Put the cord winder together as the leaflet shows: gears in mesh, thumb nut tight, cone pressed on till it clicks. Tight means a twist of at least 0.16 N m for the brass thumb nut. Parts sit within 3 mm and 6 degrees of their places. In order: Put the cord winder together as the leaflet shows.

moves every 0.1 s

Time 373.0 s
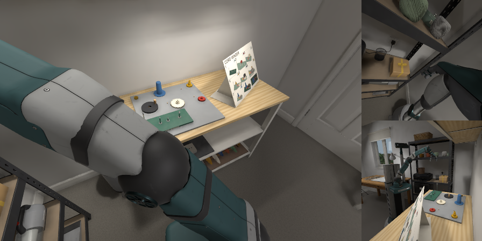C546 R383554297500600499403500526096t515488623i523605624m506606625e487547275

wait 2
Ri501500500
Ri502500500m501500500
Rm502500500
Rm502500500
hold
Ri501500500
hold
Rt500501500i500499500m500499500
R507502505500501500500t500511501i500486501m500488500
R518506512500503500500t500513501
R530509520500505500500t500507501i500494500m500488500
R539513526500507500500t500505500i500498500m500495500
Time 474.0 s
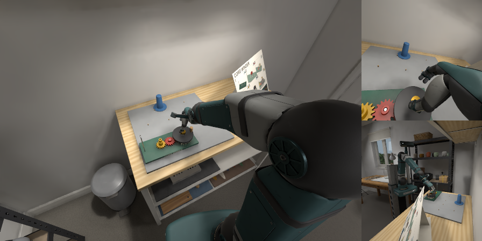C546 R498629375466594506517500599060t515510624i524584625m506585625e533531271

R483488547501504505500
R482492548502504505500i499500500
R482495548502504506500
R481498549502504506500
R481499549502504506500
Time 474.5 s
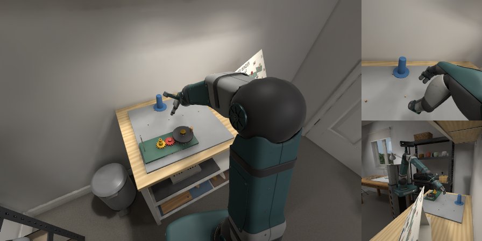C546 R488626401458590511524500597060t515509624i523584625m506584625e527536290

R481500549502504506500
R481501548502504506500
R480503547502504506500
R483504540502503504500
R487504529501501503500
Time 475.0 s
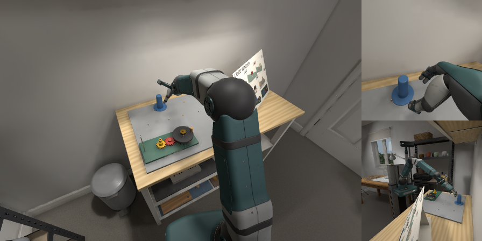C546 R478627424452586515530501595060t515509624i523584625m506584625e521547309

R491503518
R494504510501500501500
R497503505
R499502502
hold
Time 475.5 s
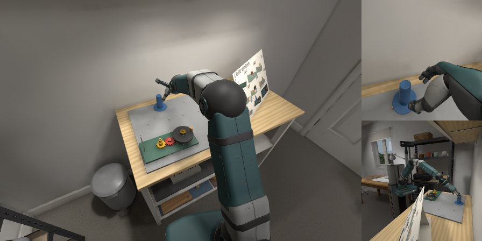C546 R476629428451586515530500595060t515509624i523584625m506584625e519551314

hold
hold
R496506501t500506500i500495500m500495500
R492513502500499500500
R490518503500498500500i500495500m500495500
R489520503t500503500i500499500m500499500
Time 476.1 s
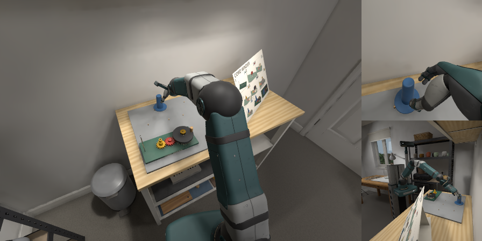C546 R474632429451586515529500596051t515514624i523580625m506580625e518553317

R488521502500498500500t501512499i500494500m500495499
R487521502t500505500i500497500m500497500
R489517502500498500500t501514498i500492499m500492499
R492513502t500494501i500502501m500502501
R495509502i500503501
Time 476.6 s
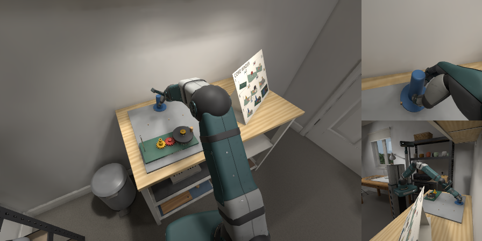C546 R468643430450586513526500597034t516525623i523574625m506573624e515558321

R497506501t499490501i500505501m500504501
R498503500t500496500i500502500
Rt500499500
hold
Ri500499500
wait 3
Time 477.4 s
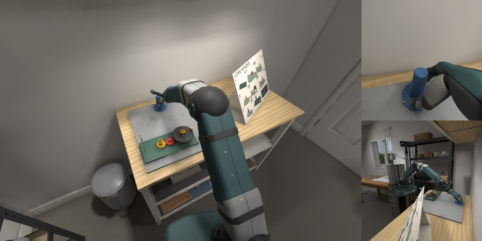C546 R466645431450586513526500597047t515516625i524578626m506578625e514559322

R499499500t500506500i500494500m500495500
hold
Ri500493500m500495500
Rt500505500i500498500m500495500
Rt500505500m500500499
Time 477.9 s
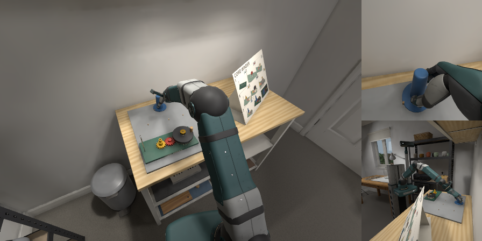C546 R466645431450586513526500597036t515522625i524572626m506572626e514559322

Rt500500499i500497499m500499499
Rt501511497i499490498m500493498
Rt502523493i499484496m500487496
Rt503532489i498481495m499484495
R499499500
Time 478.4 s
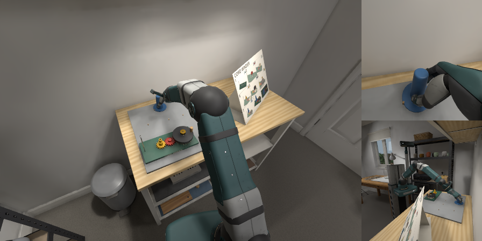C546 R466645431450586513526500597032t515524624i524570626m506571625e514559322

R499496499
R500488497
R501479492501499500500
R502471479
R503468466500499500500
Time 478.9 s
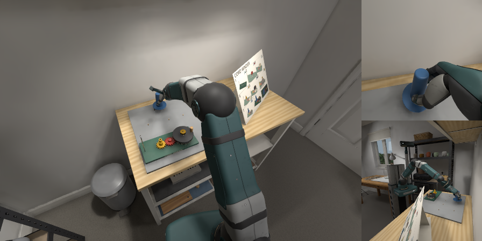C546 R467637427450586513525500597031t515524624i524570626m506571625e515554317

R505472456499498500500
R505480450499498500500
R506486447500497500500
R506490446500497500500
R505493446499497499500
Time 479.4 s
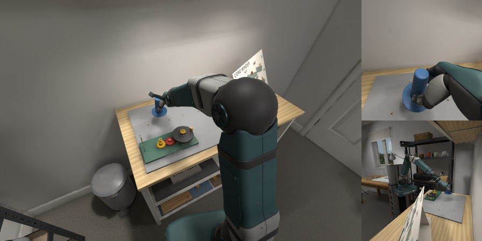C546 R470627401449585512521499598031t515524624i524570626m506571625e522539296

R505495446499497499500
R506496445499496500500
R505496445499496500500
R505498445499496500500
R505499447499496500500
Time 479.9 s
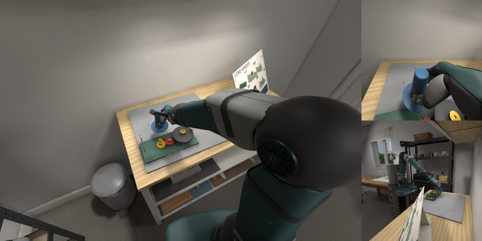C546 R473624372449585509515499599031t515524624i524570626m506571625e530532273

R504500455499496499500
R502501465499496499500
R500503478
R500503487499499500500
R499502494
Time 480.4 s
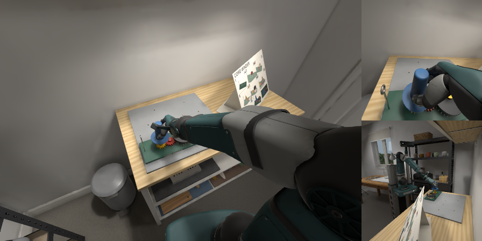C546 R474625356449586505510500599031t515524624i524570626m506571625e536531261

R499502497
hold
hold
hold
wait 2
R502505497505502505500
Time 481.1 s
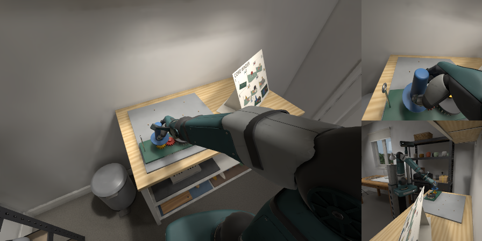C546 R474626355448585506510499599031t515524624i524570626m506571625e536531261

R505510494509503509500
R504509495507503507500
R501507499
R499505501
R499502502
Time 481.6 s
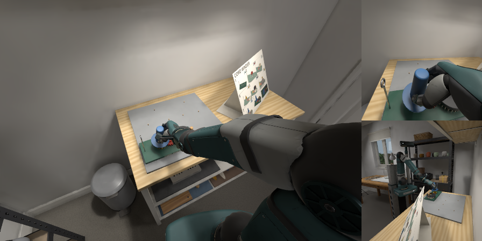C546 R475630354442580514513493599031t515524624i524570626m506571625e535531262

R498500502
R498500503499500500500
R498500503497500498500
R498499503495500497500
R498499503493500496500
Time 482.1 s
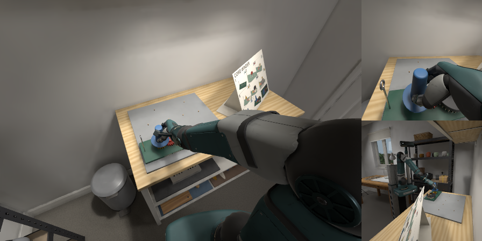C546 R474630355444582509513498599031t515524624i524570626m505570625e534531264

R499500502493500496500
R500501501
R500502499
R501502499
hold
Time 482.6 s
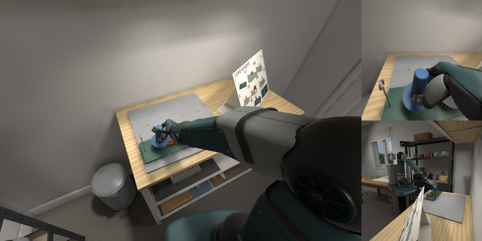C546 R474631355446584505513502599031t515524624i524570626m506571625e534531264

R500500500
hold
R500500500
R500504500
R500509500t505531489i497481494
R500512500
R500512500
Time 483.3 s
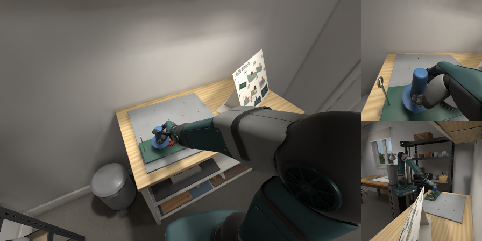C546 R474633356446584506513502599032t516524624i523570626m505570625e533531267

R500515499
R500518499t502531489i498482495
R500519499498500499500
R500520500
R499520500
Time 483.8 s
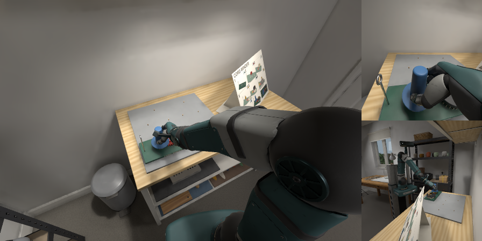C546 R474635356445584507513500599031t519524624i524570625m505570624e531531269

hold
hold
R499513500
R499507500
R499503500
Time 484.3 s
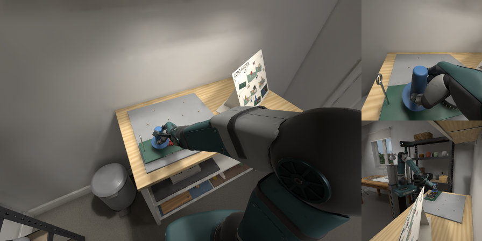C546 R474634356446584506513501599031t519524624i524571626m505570625e532531268

R499501500t499523493i498486496m501489496
R499500500t500508498i500495499m501496498
Rt501499500i500501500m500501500
Rt502497500i500503500m500503500
Rt502496500i500503500m500504500
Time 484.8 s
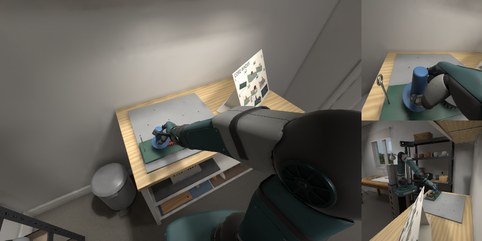C546 R474634355446584505513502599035t518523624i525573626m505572625e532531267

hold
R500499500t500494500i500506500m500506500
R502494500t498485501i499515500m500515501
R503486500t497486501
R505473500500501500500m501509500
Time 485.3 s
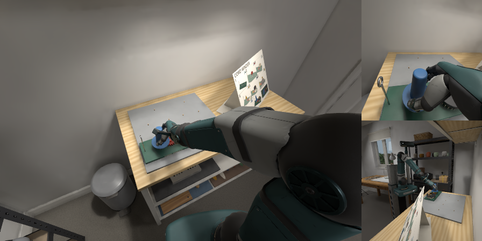C546 R475631355447584505513502599064t518508625i524587626m505587626e534531265

R507462500500501499500t498496500
R507456500t498498500
R505455501501500499500
R503455503
R500456504501499499500
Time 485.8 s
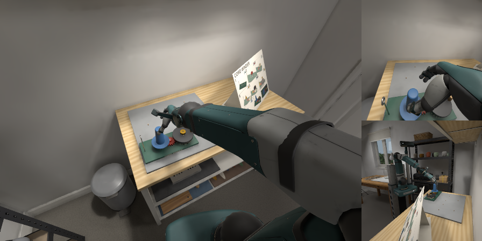C546 R478609356448585507515501599071t515504625i524589626m506590625e541532251

R493457507501498499500
R487461510500497499500
R485469511500497499500
R485477510
R488485507501498500500
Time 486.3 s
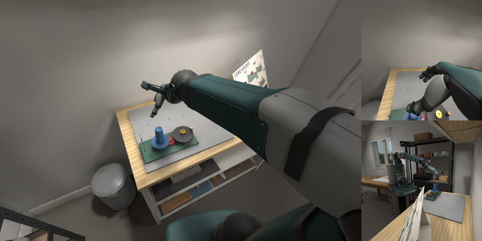C546 R472590361449586505510500599071t515504625i524589626m506590625e541532252

R492492504
R496496502
hold
hold
hold
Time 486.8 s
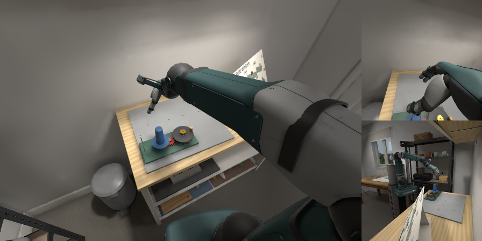C546 R470588362449586505509500600071t515504625i524589626m506590625e540531254

hold
hold
hold
hold
hold
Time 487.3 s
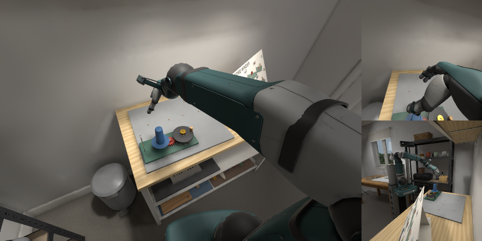C546 R470588362449586505509500600071t515504625i524589626m506590625e540531254

done
